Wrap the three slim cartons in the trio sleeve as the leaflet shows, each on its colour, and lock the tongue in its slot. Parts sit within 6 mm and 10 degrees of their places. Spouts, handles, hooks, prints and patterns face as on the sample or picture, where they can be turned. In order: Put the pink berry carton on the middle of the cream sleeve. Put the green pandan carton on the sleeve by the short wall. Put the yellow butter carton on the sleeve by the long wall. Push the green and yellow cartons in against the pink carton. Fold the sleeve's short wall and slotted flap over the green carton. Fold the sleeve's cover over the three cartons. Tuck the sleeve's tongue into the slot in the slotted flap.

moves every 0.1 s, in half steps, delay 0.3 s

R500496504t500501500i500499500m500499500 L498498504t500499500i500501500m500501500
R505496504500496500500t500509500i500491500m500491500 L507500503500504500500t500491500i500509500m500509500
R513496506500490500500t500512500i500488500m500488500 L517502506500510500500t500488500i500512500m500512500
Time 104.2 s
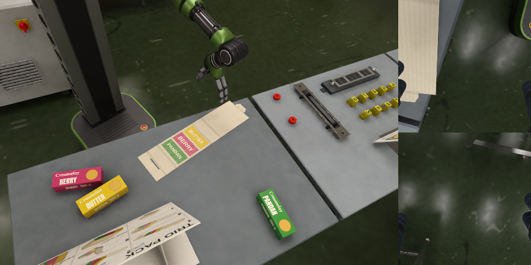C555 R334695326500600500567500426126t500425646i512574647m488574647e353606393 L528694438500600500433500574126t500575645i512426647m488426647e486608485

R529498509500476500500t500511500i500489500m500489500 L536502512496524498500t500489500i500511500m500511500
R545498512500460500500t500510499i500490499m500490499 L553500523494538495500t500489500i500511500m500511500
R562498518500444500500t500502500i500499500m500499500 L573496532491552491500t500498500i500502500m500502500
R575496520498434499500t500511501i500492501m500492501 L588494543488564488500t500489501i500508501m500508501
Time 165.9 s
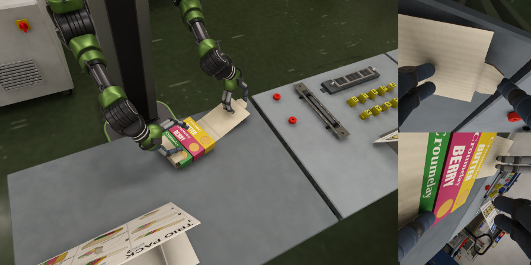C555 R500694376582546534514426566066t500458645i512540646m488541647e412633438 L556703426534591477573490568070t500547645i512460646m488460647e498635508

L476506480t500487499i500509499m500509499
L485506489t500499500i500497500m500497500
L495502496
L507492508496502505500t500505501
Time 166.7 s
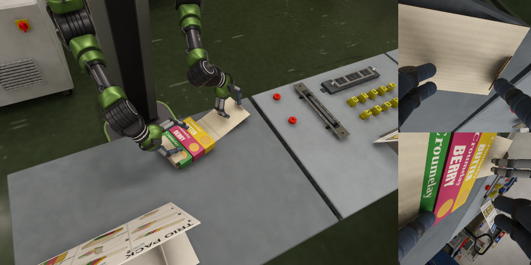C555 R500694376582546535513426566065t500458645i512540646m488541647e412633438 L551702421540590481570484569065t500543646i512460646m488460646e499635501

R501478521 L521520536455530549500
R500460518501500503500t500488500 L500536518451532552500
R500446509t500494500 L488536503452530550500
R495440497499500502500t500500501 L471518486456528546500
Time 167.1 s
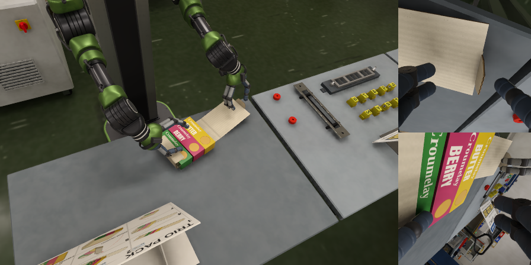C555 R500693377582546534514426566070t500453645i512540646m488541647e411633439 L557701428518592464578509562066t500543646i512460646m488460646e496635512

R486448491498502504500t500506500 L457496473463524540500
R478464485t500511500 L460470472473518529500
R473480483t500512500 L470458479483510518500
R478492485 L483464490491506509500
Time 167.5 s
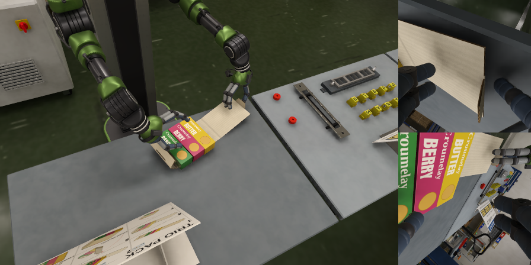C555 R500685378581547534515427566078t500445645i512540646m488541647e410634442 L554706427484579441579546540065t500542646i512460646m488460646e492635516

L491480496
hold
hold
hold
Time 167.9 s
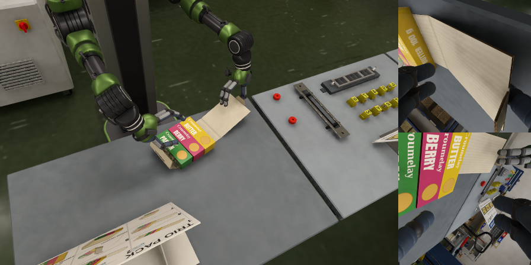C555 R497681375581548533516427567066t500457646i512540646m488541647e409634442 L549700423472570435575558530065t500542646i512460646m488460646e492635515

hold
hold
hold
L498498504
R496498503
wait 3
R486494491497500501500t500496500i500505500m500504500 L494480499
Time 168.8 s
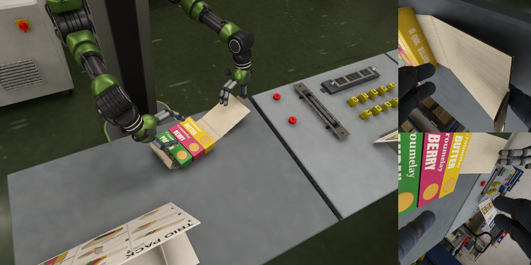C555 R496681375581548533516427567065t500458646i512540646m488541647e409634442 L549699423471570435575559529065t500542646i512460646m488460646e492635515

R474490481t500488500i500513500m500513500 L489456495497500501500
R456486462496502503500t500480500i500521500m500521500 L481424484496500503500
R443486451t500477500i500524500m500523500 L472404476496502505500
R428494460498502504500i500516500 L461392466495504506500
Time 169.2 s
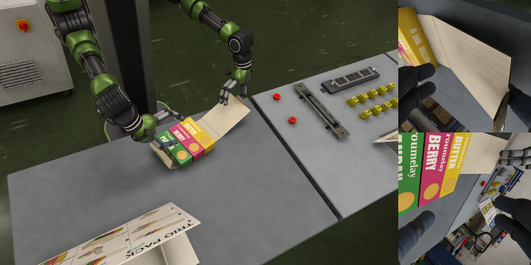C555 R495681374581549533516428567073t500454646i512544646m488544647e409634442 L548697423471570435575559529065t500542646i512460646m488460646e491635516

R417506479498502504500i500509499m500509499 L450394461492506507500
R412518505i500503500 L441402452491506509500
R418524519497502501500t500499500 L432410446491506509500
R442528519 L424420440490506511500
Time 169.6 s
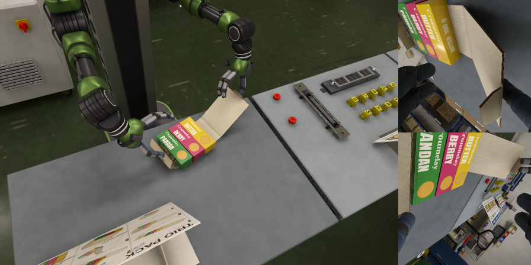C555 R484680367580551531519429568117t500432646i512567647m488566647e408634441 L542680418468567433574562527065t500542646i512460646m488460646e491635517

R471528511 L420432434490506511500
R489526504 L416456430490506511500t500499499
R497522501 L411476425490508511500
R497520501 L408486424490508513500
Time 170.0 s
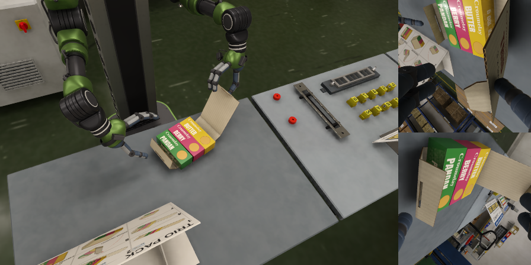C555 R473684369580551530519430568120t500431646i512568647m488568646e405635446 L532667409463562431572566522065t500542646i512460646m488460646e493635516

R497518501 L406488423489508515500t500499500
R496516503 L406506423490506513500
R497516505 L410532427490506511500
R499514506 L430566443
